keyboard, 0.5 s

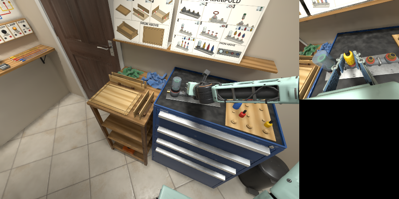R 249 503 593, 10 56 82, 99 0 -13, 32. Base. Camera 607, 0 72 69, 100 0 0

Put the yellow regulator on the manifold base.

> f13 k1 x10
